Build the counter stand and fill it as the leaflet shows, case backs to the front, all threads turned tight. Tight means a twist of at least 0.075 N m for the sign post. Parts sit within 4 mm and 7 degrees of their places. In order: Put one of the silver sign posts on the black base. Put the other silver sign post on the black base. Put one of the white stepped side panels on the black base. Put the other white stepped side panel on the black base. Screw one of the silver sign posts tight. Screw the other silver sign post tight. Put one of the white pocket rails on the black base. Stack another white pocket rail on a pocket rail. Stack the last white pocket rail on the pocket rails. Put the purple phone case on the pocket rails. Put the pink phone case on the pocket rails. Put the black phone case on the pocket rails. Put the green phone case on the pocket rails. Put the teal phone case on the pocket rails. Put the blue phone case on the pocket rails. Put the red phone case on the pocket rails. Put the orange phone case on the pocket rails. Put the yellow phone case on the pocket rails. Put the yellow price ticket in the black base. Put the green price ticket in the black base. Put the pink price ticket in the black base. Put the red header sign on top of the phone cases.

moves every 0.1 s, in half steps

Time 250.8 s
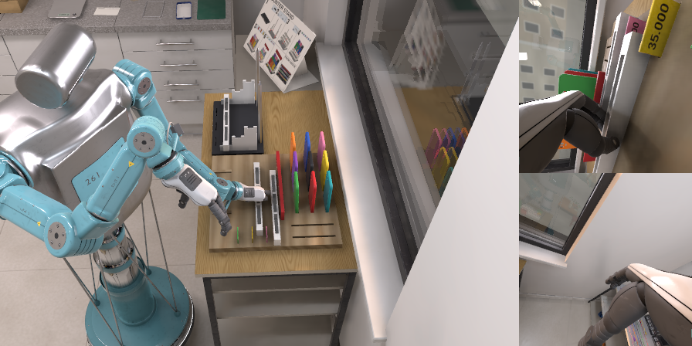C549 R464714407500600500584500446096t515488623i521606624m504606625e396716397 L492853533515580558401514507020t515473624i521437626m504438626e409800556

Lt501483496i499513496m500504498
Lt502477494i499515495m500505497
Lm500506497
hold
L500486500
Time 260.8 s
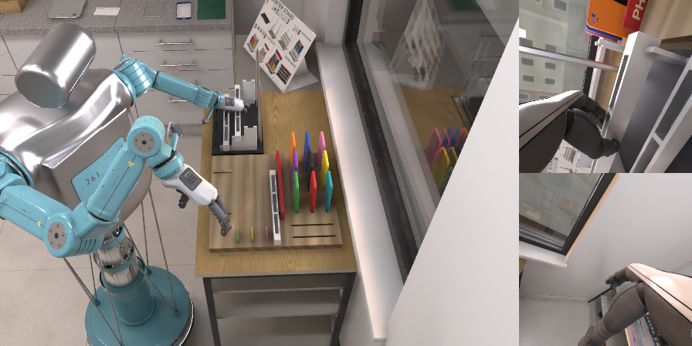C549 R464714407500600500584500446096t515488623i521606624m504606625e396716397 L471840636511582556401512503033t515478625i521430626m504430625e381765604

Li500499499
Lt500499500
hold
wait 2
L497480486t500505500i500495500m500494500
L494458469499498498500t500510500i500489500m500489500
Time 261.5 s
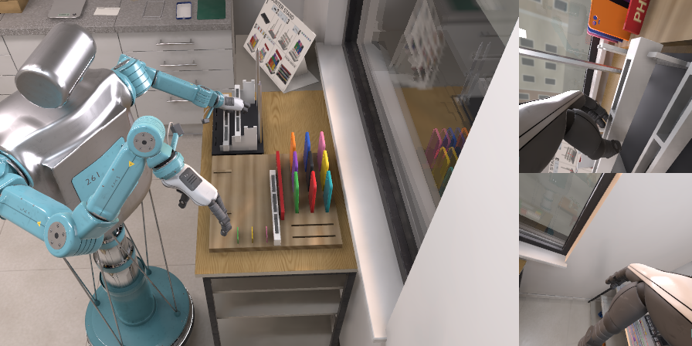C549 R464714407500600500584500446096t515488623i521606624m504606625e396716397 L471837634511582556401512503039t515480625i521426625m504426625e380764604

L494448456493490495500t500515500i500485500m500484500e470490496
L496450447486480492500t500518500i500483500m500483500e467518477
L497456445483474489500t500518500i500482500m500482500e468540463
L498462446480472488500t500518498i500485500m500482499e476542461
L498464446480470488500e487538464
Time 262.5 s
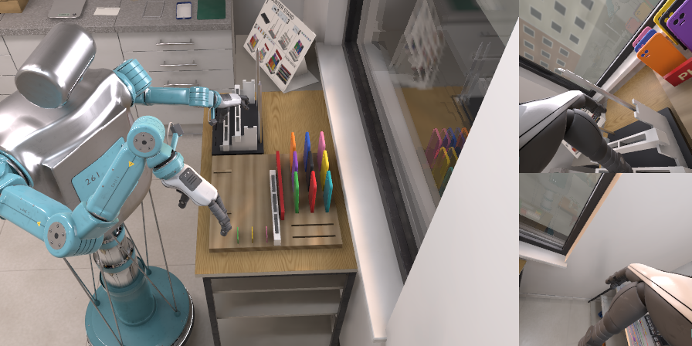C549 R464714407500600500584500446096t515488623i521606624m504606625e396716397 L470816606508594532416524452096t515511623i521400626m504396626e372778589

L498466446480470488500
L503470448480470488500e526540465
L519486448480470488500e543544462
L535506448480472488500
L556534457483476491500
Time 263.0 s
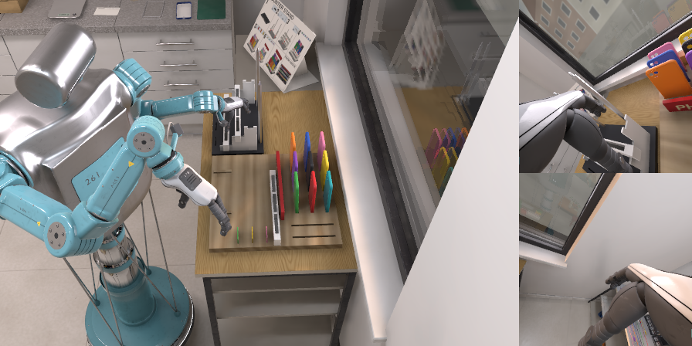C549 R464714407500600500584500446096t515488623i521606624m504606625e396716397 L475813592512598517434521428096t515511623i521398626m504396626e381790578

L573556466487480493500
L581568473490484494500
L582570475492486493500e571522463
L580572476492488493500
L580572479492488493500
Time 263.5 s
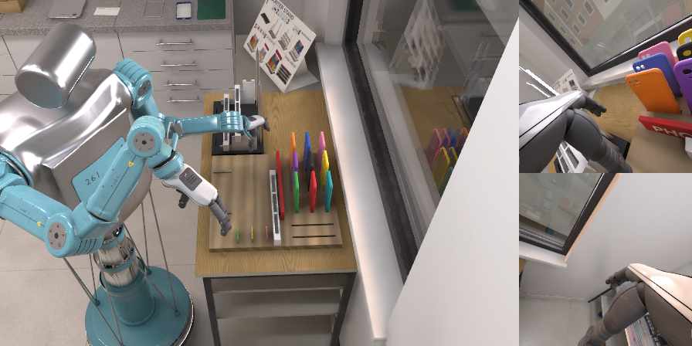C549 R464714407500600500584500446096t515488623i521606624m504606625e396716397 L494829585515598511445518418096t515511623i521398626m504396626e400797567

L580570479490488494500
L575566479492488493500
L562554484493490495500
L543540490495494496500
L522520495
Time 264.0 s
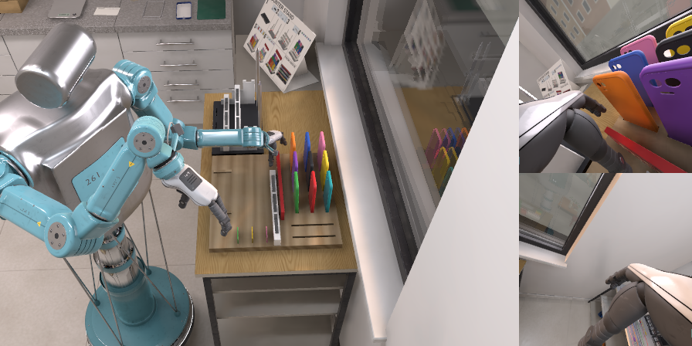C549 R464714407500600500584500446096t515488623i521606624m504606625e396716397 L512845580518598506454514412096t515511623i521398626m504396626e417798558

hold
L500500500
hold
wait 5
L500502500500498500500
hold
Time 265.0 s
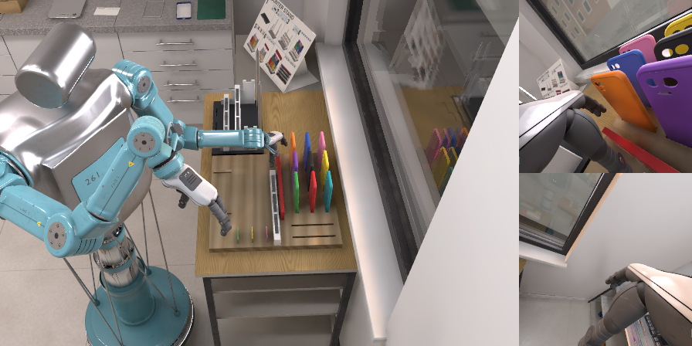C549 R464714407500600500584500446096t515488623i521606624m504606625e396716397 L512845580519598506455514412096t515511623i521398626m504396626e418798557

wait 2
L501500497
L501502497
L501514497
L500528500
L500536500
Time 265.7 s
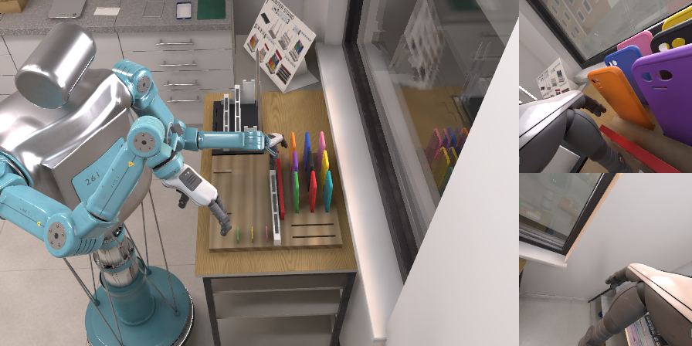C549 R464714407500600500584500446096t515488623i521606624m504606625e396716397 L512848580519598506455514412096t515511623i521398626m504396626e418798556

L501534497
L500520484
L500508470
L500500463
L500500463
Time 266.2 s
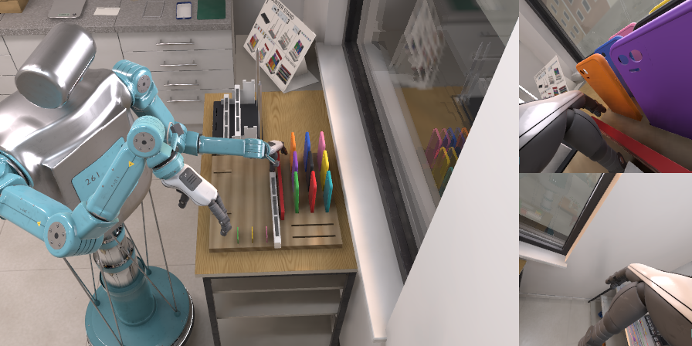C549 R464714407500600500584500446096t515488623i521606624m504606625e396716397 L512853575519598506455514412096t515510624i521398626m504396626e419798553

L500500463t501500500e501502490
L502500462e504500500
L503498464e506498503
L500500463e504498495
L500500463e504500486
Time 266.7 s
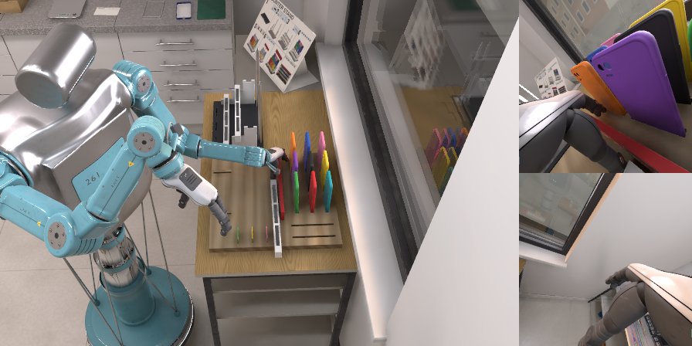C549 R464714407500600500584500446096t515488623i521606624m504606625e396716397 L512853565519598506455514412096t515509624i521398626m504396626e420798551

L501500465t501502500e504500491
L500490479e503498501
L500482496
L498476505
L499478507t499500500
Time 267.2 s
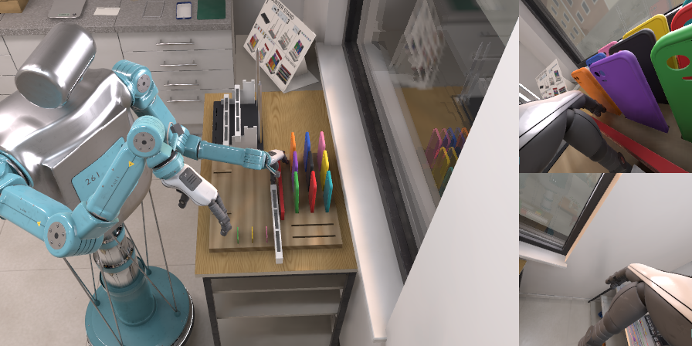C549 R464714407500600500584500446096t515488623i521606624m504606625e396716397 L512850561519598506455514412096t516511623i521398626m504396626e420798551

L500486504
hold
hold
hold
L482480501t500495501i500503500m500505500
L464458497500502500500t500489501i500509500m500510500
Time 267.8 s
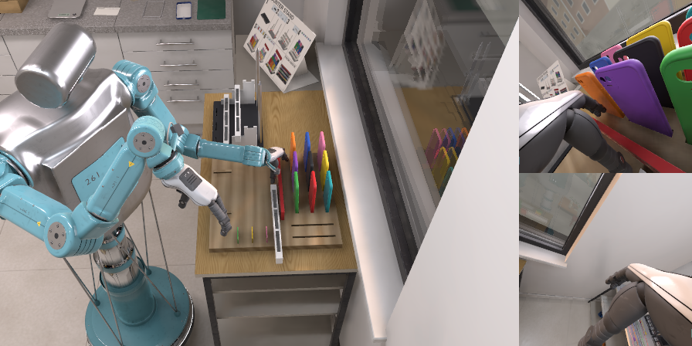C549 R464714407500600500584500446096t515488623i521606624m504606625e396716397 L511846562519598506455514412096t515510624i521399626m504397626e419798552

L453446481499510503500t500488501m500511500e457508522
L454448459498520508500t500489500i500505499m500511500e466504526
L469464444498528513500t500490500i500507499m500512500e482500517
L486482437499534514500t500490500i500510500m500512500e498498505
L496494431498536513500t500489500i500510500m500510500e507498501
